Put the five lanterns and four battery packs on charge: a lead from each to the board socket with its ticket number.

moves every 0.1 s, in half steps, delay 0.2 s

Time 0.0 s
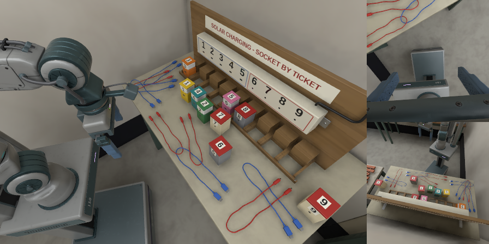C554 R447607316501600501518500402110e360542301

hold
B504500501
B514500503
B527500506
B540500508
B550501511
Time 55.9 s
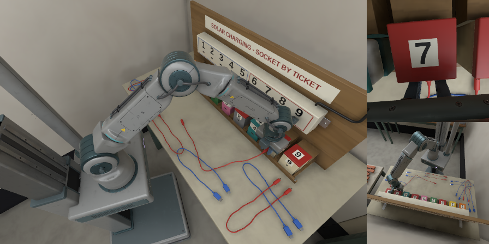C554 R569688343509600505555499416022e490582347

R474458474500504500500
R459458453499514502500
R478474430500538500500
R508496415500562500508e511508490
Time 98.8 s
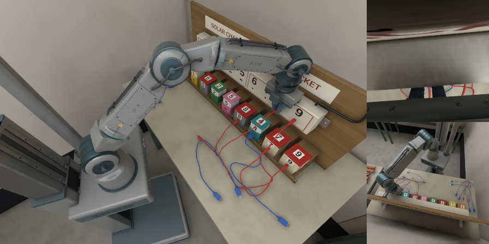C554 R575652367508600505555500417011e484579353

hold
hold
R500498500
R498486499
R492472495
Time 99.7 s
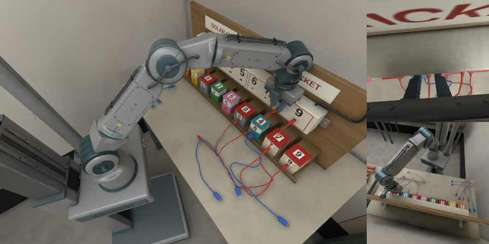C554 R573647365508600505556500417023e481575352

R411538498500434500500
R410540500500430500500
R412542501499430502500
R412542504499430502500
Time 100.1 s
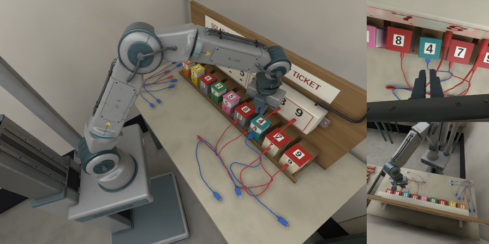C554 R556648363507599508580499440007e468562348

R412544504499428502500
R411542503500428500500
R411542503500430500500
R412542504500430500500
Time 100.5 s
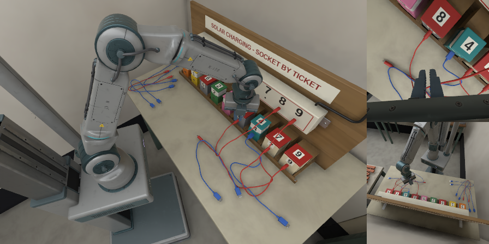C554 R537657363502600509599499488007e460556343

R413542502500428500500
R413542502500430500500
R421546502499436502500
R431548504499448502500e496500507
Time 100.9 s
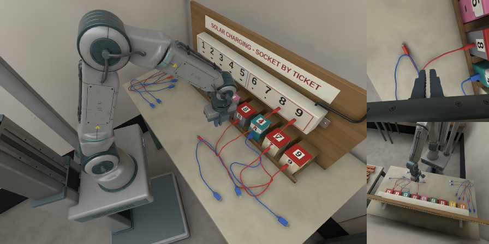C554 R518667364498600509592498539007e455552339

R457544504500468500500e504506512
R481534504500486500500
R493520503
hold
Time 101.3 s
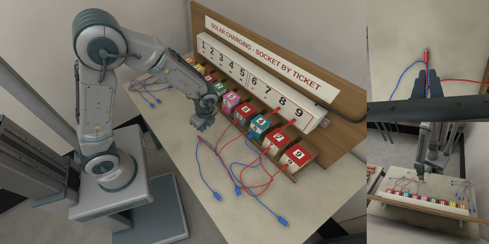C554 R504677365495600507571499571007e453552339

R500500500
hold
hold
hold
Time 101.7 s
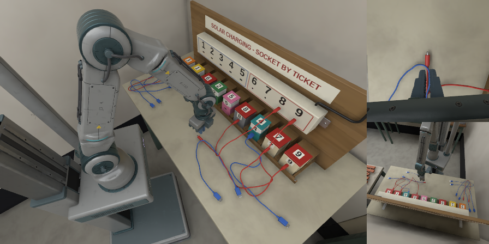C554 R503679365494600507570499572007e455552340

R503496492500512500500
R505492482500526500500
R508488469500546500500
R510484459500562500500
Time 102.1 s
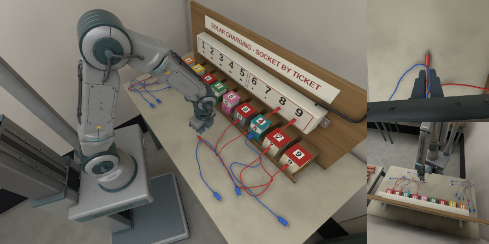C554 R503679365495600507572499569007e455552340

R511480453500572500500
R512480451500574500500
R512480451500574500500
R512480451500574500500
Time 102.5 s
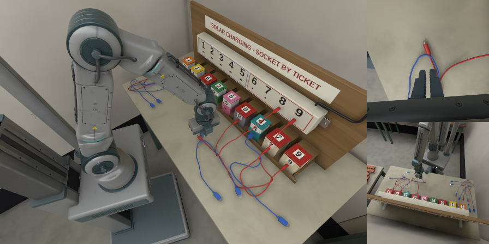C554 R505676357498600509594499534007e451550337

R512480451500574500500
R512480451500574500500
R512482451500574500500
R514482452500574500500
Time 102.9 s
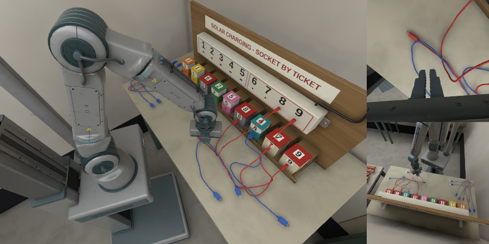C554 R508671346503600509598499479007e447548334

R515484453499574502500e491498504
R517488454499574502500e497500508
R519496458500574500500
R524502458500574500500
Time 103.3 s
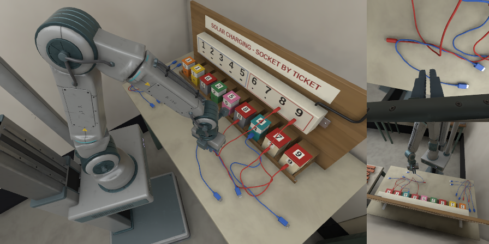C554 R510668337507599508577500436007e444547332

R527508460500574500500
R530514464500574500500
R531518465500574500500
R534520465500574500500
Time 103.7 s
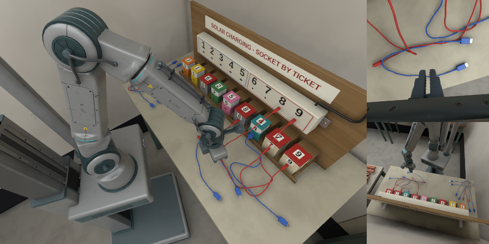C554 R515667327509600503526500403007e447548335

R533520466499574502500
R533520466500574500500e545532540
R533522466498574499500e547536542
R534522465498574499500
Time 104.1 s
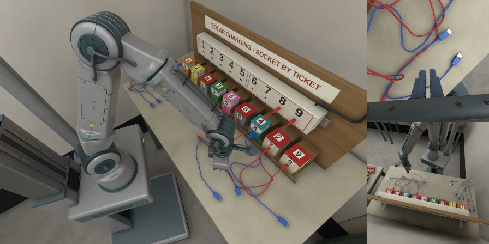C554 R522671319509600498471501404007e456553341

R534520465500574500500
R534520465500574500500
R531526465500570500500
R529532469500564500500
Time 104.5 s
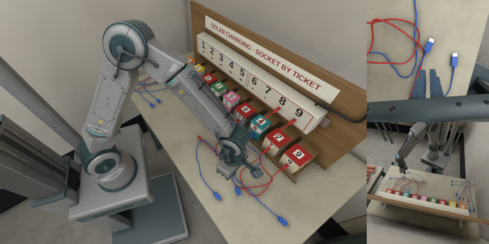C554 R529676312507600493425501434007e466561348

R519536477500542500500
R509534486500518500500
R502520494
R501508498
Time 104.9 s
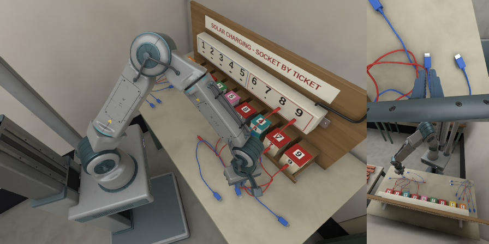C554 R535683305503600492404500472007e477571352

hold
hold
R500498500501500498518
hold
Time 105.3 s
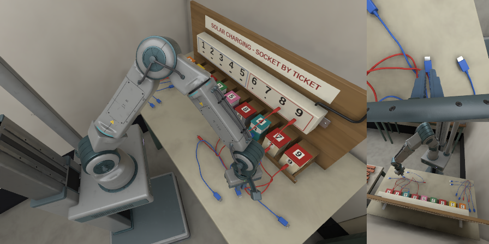C554 R536685304503600492404500474007e479572351

hold
hold
R500502500
R498512499
R498524499
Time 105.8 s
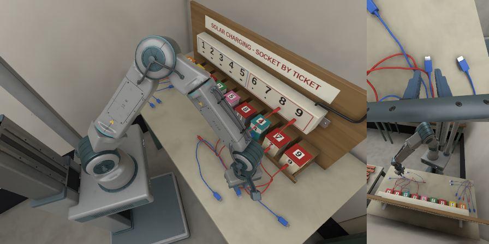C554 R536685304503600492404501474025e479572351

R498536499
R498544499498498499500
R497542501e520524506
R499532502e516520505
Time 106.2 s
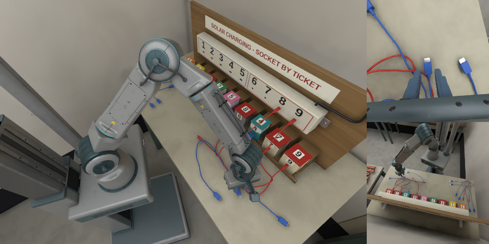C554 R535689304503600492404501474025e481574350

R500518500
R501508498500500500475
hold
hold
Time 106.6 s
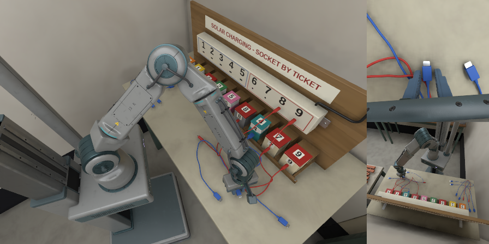C554 R535697304504600491404501473025e484578351

hold
R499498502
R498484503
R493466507500496500500
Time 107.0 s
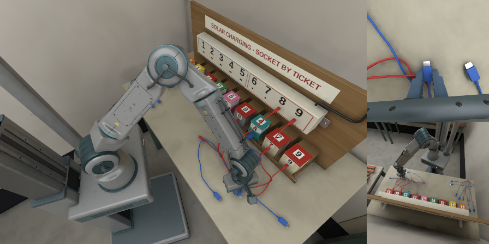C554 R535697304504600491404501473016e484578351

R469450516500476500500
R442444528500454500500
R423448544500438500500
R415460560499432502500
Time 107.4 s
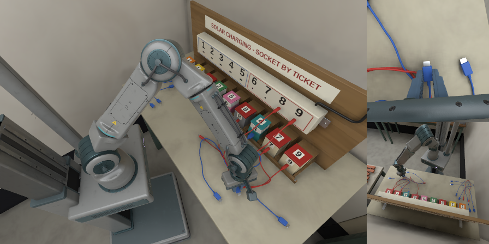C554 R533691306504600491406501466016e479572351

R420476577499432502500
R426488591501436503500
R432494597501438503500
R435496599500438500500
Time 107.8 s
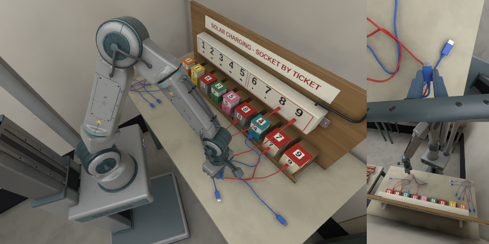C554 R518682316508599493428501431016e460557348

R445498602500438500500
R456500607502438501500
R475504612502438501500
R490508614500438500500e492510535
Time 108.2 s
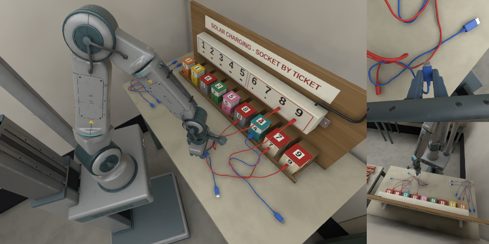C554 R502681340510599497472500404016e446551347

R503510615500440500500
R515512616502442501500
R537512606502450501500
R560512597502460501500
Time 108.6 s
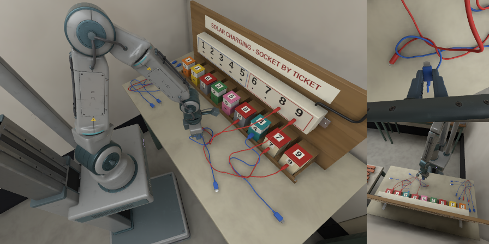C554 R499683365510600501518500402016e444552354

R578512587500468500500
R585512575501474498500
R579510562501482498500
R568508550503488499500
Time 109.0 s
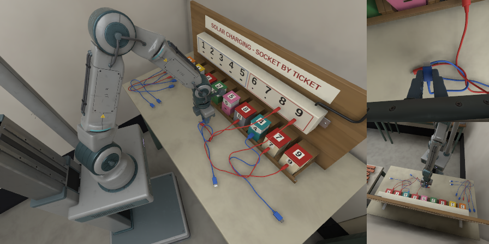C554 R511685386508600504548500412016e452560363

R549506535
R533502523
R517500511
R508500505
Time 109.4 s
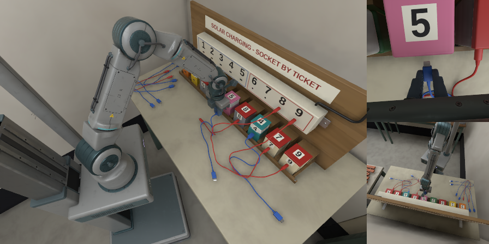C554 R525687397508600506557500418016e461569369

hold
hold
hold
hold
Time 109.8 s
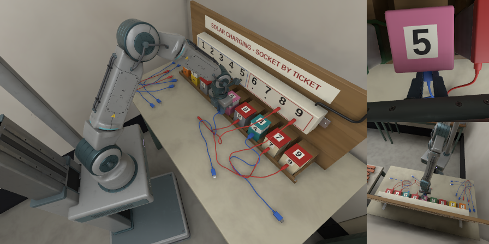C554 R528687398508600506556500417016e463570370

R503500502502500497500
R507500504504500493500
R510500506
R514500509
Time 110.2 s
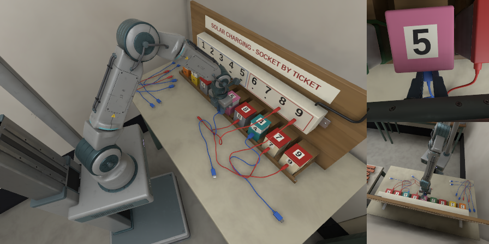C554 R528687399509599506556500417016e462570370

R514500511e502510511
R514502511
R517502511
R519502512
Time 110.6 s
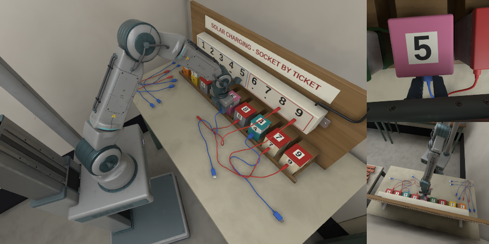C554 R530687400511599508556500417016e463571370

R519504512
hold
hold
hold
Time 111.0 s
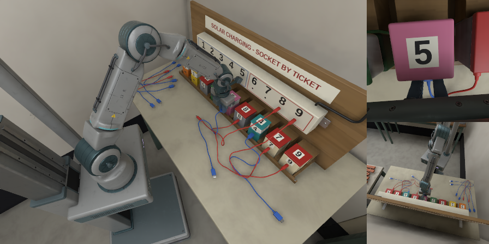C554 R530687400509599507556500417016e464572371

hold
R515502510
R517502511
hold
R519504512
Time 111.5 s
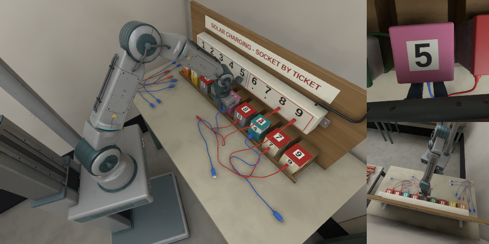C554 R531687401509599507556501417016e464572371

hold
hold
R514502509
R508502505
R503500502
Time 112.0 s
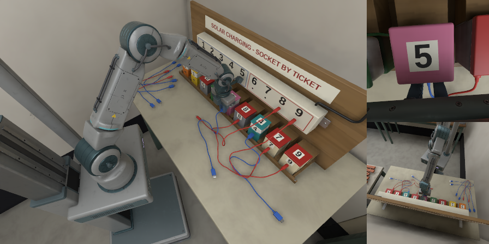C554 R531687401509599507556501417016e464573372

R500498500
hold
R500498500501500498511
hold
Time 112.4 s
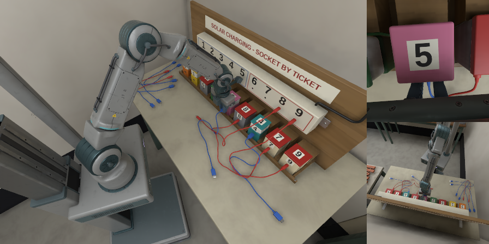C554 R531687401510599507556500417016e463572371

hold
R500500500
R500498500
R497486498
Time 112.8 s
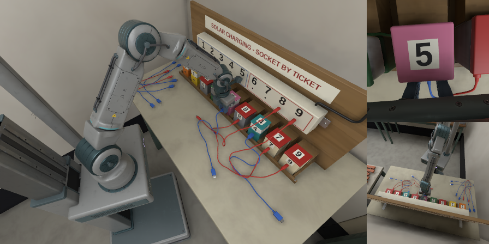C554 R531687401511599508556500417027e463571371

R492472495
R474460481500496500500
R455456469500490500500
R452466472500468500500
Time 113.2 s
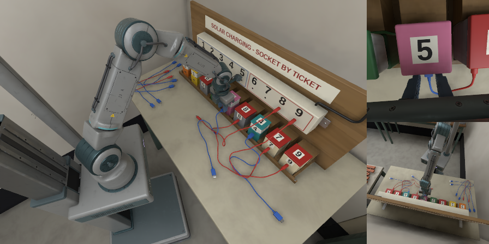C554 R530683400511599508557500418027e461569370

R459480483499446502500
R466492490497434501500
R469494492497430501500
R470492495497428501500
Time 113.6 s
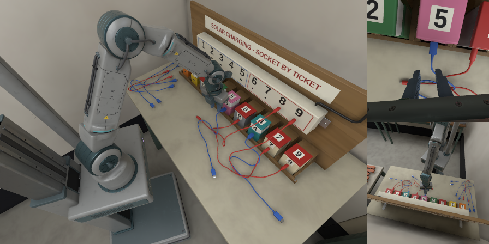C554 R521677396509599510573500432027e456561361

R471494494499430502500e502490478
R471494494499430502500
R470494495497430501500
R470494495497430501500
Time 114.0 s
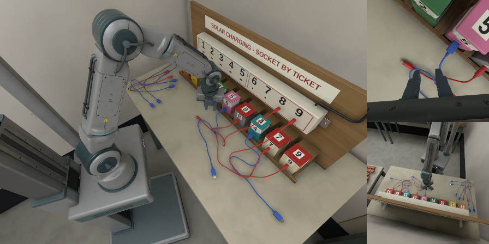C554 R514675394503599512599499484027e456558355

R472494496498430499500
R473500495498432499500
R474510496497438501500
R481520500499460502500
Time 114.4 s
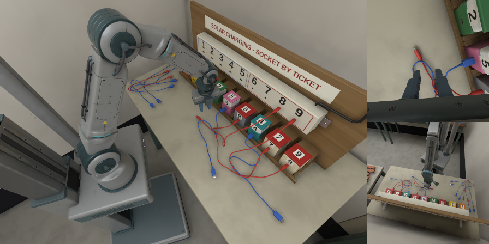C554 R508674393498600510594498535027e456556350

R489528502500482500500
R495520504
hold
R500500500
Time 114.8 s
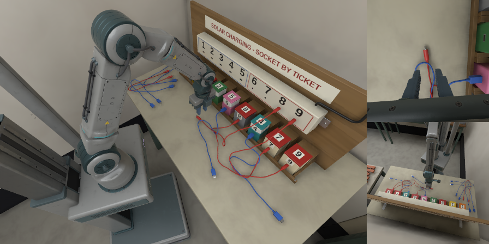C554 R504679393496600508582499558027e459557350

hold
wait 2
R496510502500496500495
R492524509500494500500
R486542515500492500500
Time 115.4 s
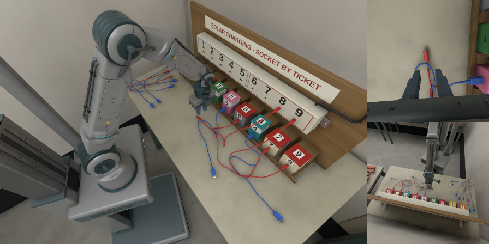C554 R504679393496600508582499558027e459557350

R484554518500490500500
R487556513
R493552507
R496542502
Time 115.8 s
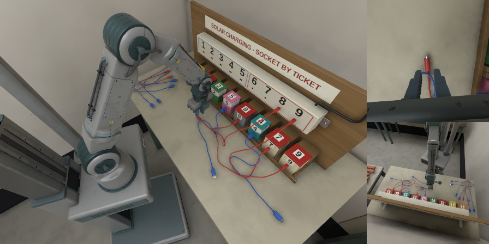C554 R502687396495600507578499562022e463561354

R496532502
R499520502
R500510500
hold
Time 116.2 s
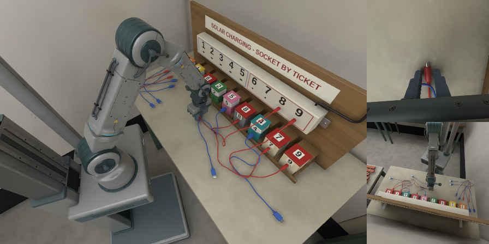C554 R501697397495600507578499563022e467566358

R500500500
R500500500500498500478
hold
hold
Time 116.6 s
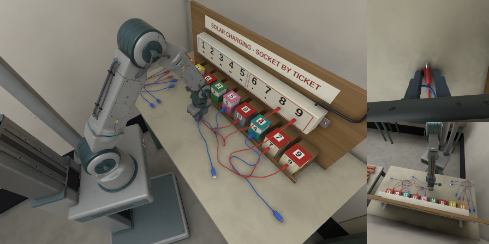C554 R500698397495600507578499563019e468567359

hold
R503498502
R513494513500496500500
R524492522500490500500e502510511
R530490528500488500500
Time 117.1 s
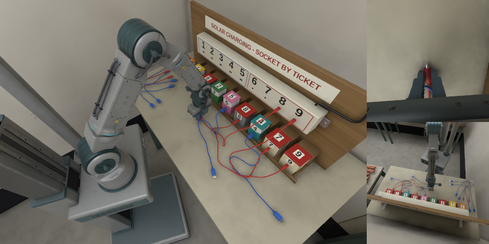C554 R501698398495600507577499564011e468567359

R528490530500488500500
R519492522500490500500
R508498510
R502500501
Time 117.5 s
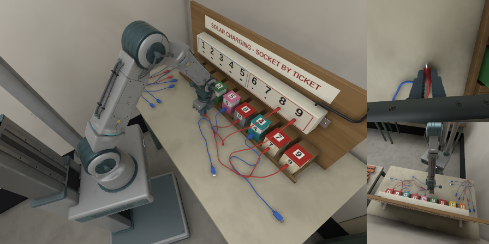C554 R507696404494600507571499570011e469569361

hold
hold
hold
R501482498500502500500
R504462498500504500500
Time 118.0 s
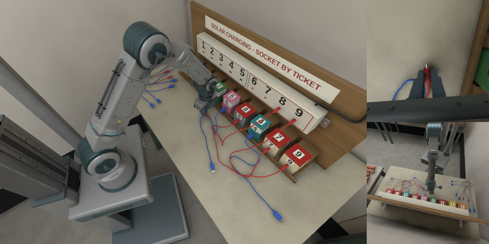C554 R508696404494600507571499571011e470570361

R507436497500508500500
R511418493500514500500
R521410482500530500500
R531414470500548500500
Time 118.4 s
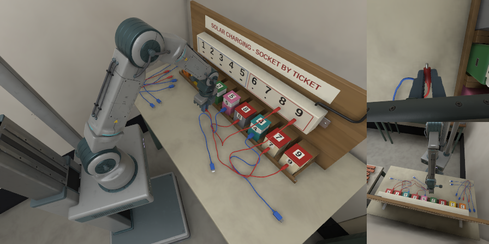C554 R509686404495600507574499568011e467566358

R539422461500562500500
R544430457500570500500
R549434455500574500500
R552438455500574500500
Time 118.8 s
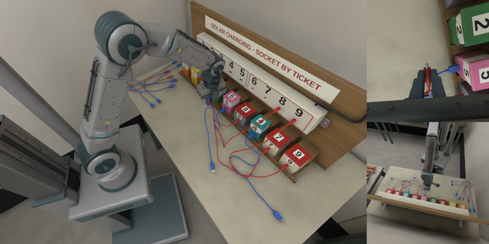C554 R515668397498600509593499536011e459558352

R560448457500574500500
R571460459500574500500e507506507
R586474462499574502500
R595484465500574500500
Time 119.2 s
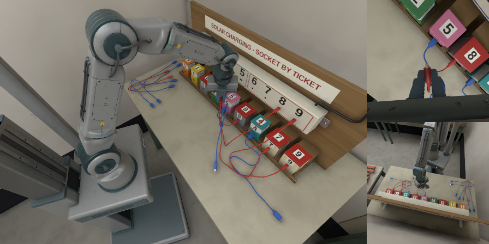C554 R525657389502599510599499488011e456555348

R601490464498574499500
R597490466500572500500
R585492478500556500500
R569496492500540500500
